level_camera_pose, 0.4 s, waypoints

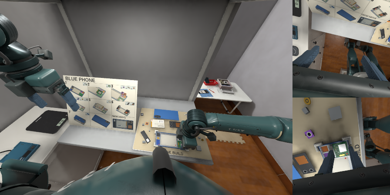R 182 509 206, 0 100 0, -12 0 -99, 38. L -289 236 216, 1 100 0, 99 -1 -12, 110. Base. Camera 542, 0 68 73, 100 0 0
R545627301500600500488500401038 L428559304501600500599499488110 B500500500

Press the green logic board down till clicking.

R546627301500600500488500401007 L428559304500600500599500488110
